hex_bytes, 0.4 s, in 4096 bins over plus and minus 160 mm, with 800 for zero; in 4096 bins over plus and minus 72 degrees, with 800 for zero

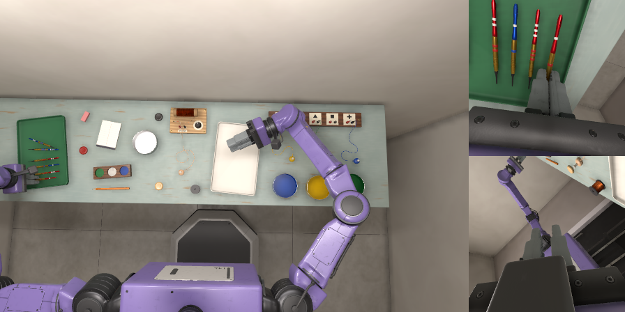R 2 1002 162, -90 17 -39, 35 83 -44, 16. L -724 1132 53, 2 100 0, 13 0 -99, 6. Base. Camera 1169, 1 99 13, 100 -1 0

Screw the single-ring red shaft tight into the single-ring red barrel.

800800800800800800D478008038CB7FB8007FFFFF800800800
